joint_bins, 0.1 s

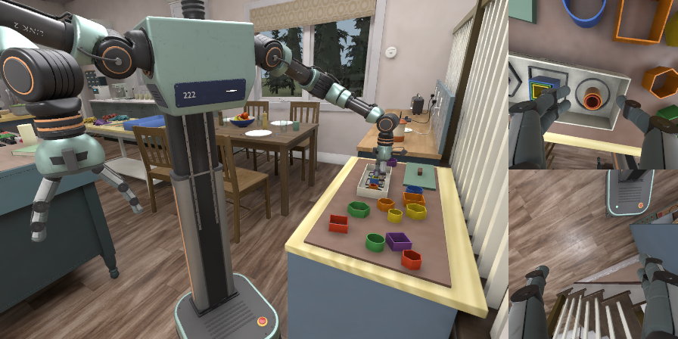R joints -19 112 130 -86 62 133, 363 -368 309, 0 0 -100, 0 100 0, 126, tips 0 -75 146, 12 74 147, -12 74 147. L joints -20 67 73 73 -64 107, 317 644 83, 0 0 -100, 57 -82 0, 66, tips 0 42 145, 12 -41 147, -12 -41 146. Torso joints 842. Base. Camera 849 -337 534, -78 51 -36, 56 83 -5

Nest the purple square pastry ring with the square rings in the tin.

128 128 128 128 128 128 255 128 128 128 128 128 128 128 128 128 140 117 135 111 115 140 134 128 128 128 128 128 128 128 128 128 128 128 128 128
